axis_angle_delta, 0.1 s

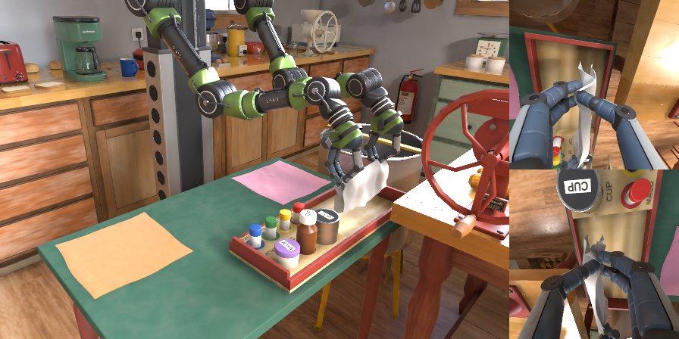R 754 -88 156, 14 -1 -99, -99 3 -14, 0, tips 0 0 140, 12 12 145, -12 11 145. L 768 99 156, 14 0 -99, 99 3 14, 0, tips 0 -15 135, 12 -25 145, -12 -24 146. Base. Camera 1218 -894 582, -64 65 -41, 70 71 2

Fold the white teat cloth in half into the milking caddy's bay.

right position: 3.6 0.1 -1.3; rotation: -0.02 -1.00 0.00 1.5; thumb: 0.0 1.4 -0.8; index: 0.0 -1.4 -0.6; middle: 0.0 -1.5 -0.7
left position: 3.6 0.1 -1.3; rotation: 0.27 -0.96 0.01 1.6; thumb: 0.0 -0.5 -0.3; index: 0.0 1.3 -0.4; middle: 0.0 1.4 -0.4
base: 0.0 0.0 0.0
